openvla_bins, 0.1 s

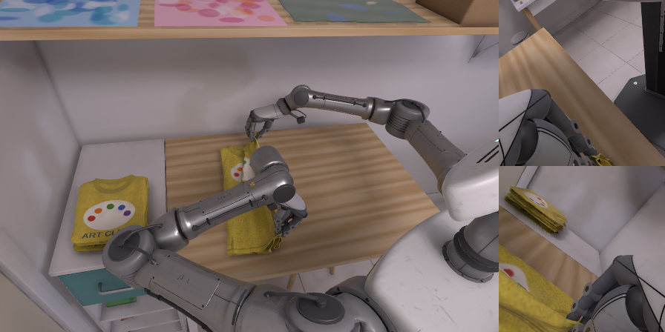R 16 -111 1122, -34 69 64, -93 -14 -34, 0, tips 17 40 135, 26 54 135, 8 55 137, -11 52 131. L 90 180 828, -29 77 57, -95 -13 -30, 0, tips 17 -41 135, 25 -56 136, 5 -55 135, -11 -51 132. Base. Camera 1557, 7 -72 -69

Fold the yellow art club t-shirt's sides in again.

132 131 131 128 128 128 0 128 128 128 128 128 128 128 128 128 128 128 128 132 131 132 128 128 128 0 128 128 128 128 128 128 128 128 128 128 128 128 128 128 128
